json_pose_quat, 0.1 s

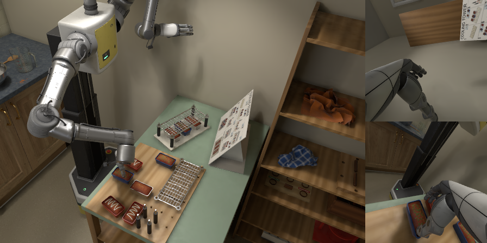R 367 -443 91, 0 -1 -100, -54 84 -1, 71, tips 11 5 134, 25 93 135, 7 93 135, -11 94 131. L 456 231 515, 31 88 -37, -92 18 -35, 104, tips 9 10 133, 25 -112 135, 6 -113 135, -11 -113 131. Camera 836 -1297 1245, -16 74 -66, 96 27 7
{"right": {"position": [0.367, -0.443, 0.091], "rotation": [0.002, 0.279, -0.960, 0.004], "gripper": 0.071, "thumb": [0.011, 0.005, 0.134], "index": [0.025, 0.093, 0.135], "middle": [0.007, 0.093, 0.135], "ring": [-0.011, 0.094, 0.131]}, "left": {"position": [0.456, 0.231, 0.515], "rotation": [0.514, -0.599, 0.570, 0.229], "gripper": 0.104, "thumb": [0.009, 0.010, 0.133], "index": [0.025, -0.112, 0.135], "middle": [0.006, -0.113, 0.135], "ring": [-0.011, -0.113, 0.131]}}

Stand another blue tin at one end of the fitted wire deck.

{"right": {"position": [0.367, -0.441, 0.089], "rotation": [0.003, 0.168, -0.986, 0.003], "gripper": 0.068, "thumb": [0.011, 0.007, 0.134], "index": [0.025, 0.092, 0.135], "middle": [0.007, 0.092, 0.135], "ring": [-0.011, 0.092, 0.131]}, "left": {"position": [0.456, 0.230, 0.515]}}
